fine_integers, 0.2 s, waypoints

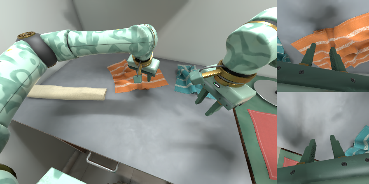R 468 -117 893, -1 0 -100, 78 62 -1, 36. L 589 113 850, 32 0 -95, 13 99 5, 36. Base. Head 18 50. Camera 224 24 1189, 61 20 -77, 31 -95 0
46833,-11722,89314,-13654,-28229,101,3624,58868,11333,84966,1925,28049,389,3583,0,0,0,3157,8719

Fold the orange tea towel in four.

49028,-10188,89352,-14019,-28041,105,3624,58407,12091,86011,2999,28327,547,3583,20,-1,1,3155,8716
